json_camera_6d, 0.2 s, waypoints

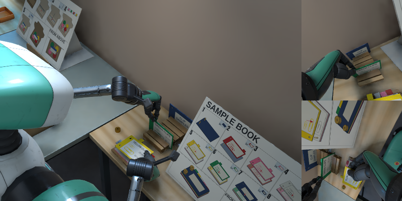R -10 185 1198, -16 -44 89, 34 82 46, 0, tips 16 39 123, 21 52 126, 4 51 125, -13 48 122, -27 49 109. L 14 60 1275, 15 76 63, -68 54 -49, 0, tips 15 -40 125, 17 -52 126, 6 -44 65, -10 -42 57, -22 -41 52. Base. Camera 1000, 4 -73 -68
{"right": {"position": [-0.010, 0.185, 1.198], "rotation": [0.927, -0.374, -0.022, 0.340, 0.818, 0.464], "gripper": 0.000, "thumb": [0.016, 0.039, 0.123], "index": [0.021, 0.052, 0.126], "middle": [0.004, 0.051, 0.125], "ring": [-0.013, 0.048, 0.122], "little": [-0.027, 0.049, 0.109]}, "left": {"position": [0.014, 0.060, 1.275], "rotation": [0.717, 0.351, -0.602, -0.679, 0.544, -0.493], "gripper": 0.000, "thumb": [0.015, -0.040, 0.125], "index": [0.017, -0.052, 0.126], "middle": [0.006, -0.044, 0.065], "ring": [-0.010, -0.042, 0.057], "little": [-0.022, -0.041, 0.052]}, "base": [0.000, 0.000, 0.000]}

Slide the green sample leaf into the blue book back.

{"right": {"position": [-0.008, 0.174, 1.188], "rotation": [0.927, -0.374, -0.022, 0.341, 0.818, 0.464], "gripper": 0.000, "thumb": [0.015, 0.049, 0.120], "index": [0.020, 0.044, 0.123], "middle": [0.004, 0.049, 0.124], "ring": [-0.012, 0.046, 0.120], "little": [-0.027, 0.050, 0.110]}, "left": {"position": [0.015, 0.060, 1.274], "rotation": [0.717, 0.351, -0.602, -0.679, 0.544, -0.493], "gripper": 0.000, "thumb": [0.016, -0.049, 0.122], "index": [0.018, -0.044, 0.123], "middle": [0.006, -0.044, 0.065], "ring": [-0.010, -0.042, 0.058], "little": [-0.021, -0.040, 0.053]}, "base": [0.000, 0.000, 0.001]}
